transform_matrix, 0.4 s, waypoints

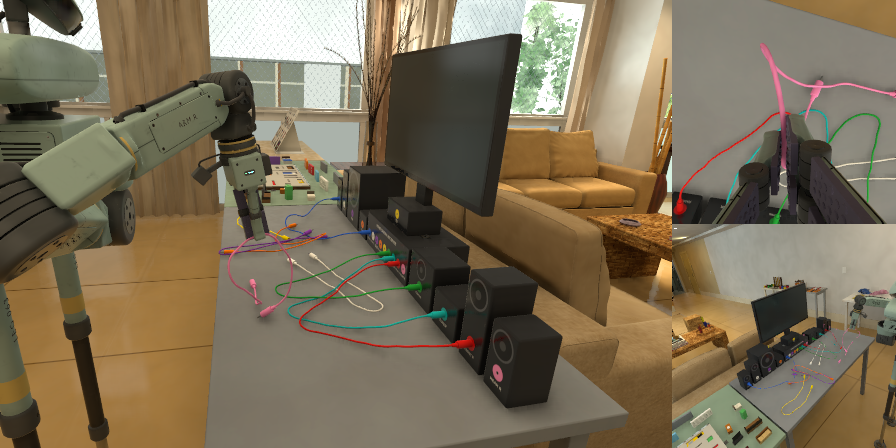R 512 -70 230, 19 5 -98, -24 97 0, 3. Base. Camera 479 -804 487, 23 92 -32, 97 -23 4
matrix: -0.952 -0.242 0.187 0.512 -0.237 0.970 0.051 -0.070 -0.193 0.005 -0.981 0.230; gripper: 0.003
base: 0.000 0.000 0.000

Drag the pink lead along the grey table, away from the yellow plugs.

matrix: -0.999 -0.033 0.027 0.510 -0.033 0.999 -0.002 -0.184 -0.026 -0.003 -1.000 0.128; gripper: 0.000
